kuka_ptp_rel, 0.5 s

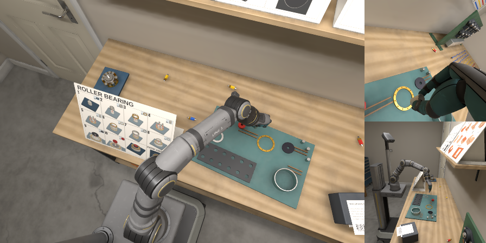R joints 3 28 -25 78 -19 51 56, 534 -256 1056, 1 0 -100, 35 -94 0, 3, tips 13 29 105, 13 51 105, 6 37 55. Torso joints 544. Base. Camera 170 -142 1871, 32 18 -93, 36 -93 -5

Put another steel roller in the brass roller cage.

PTP_REL {A1 -11.81, A2 -1.18, A3 1.01, A4 -1.68, A5 -4.03, A6 9.49, A7 11.66}
GRIP(0.0)
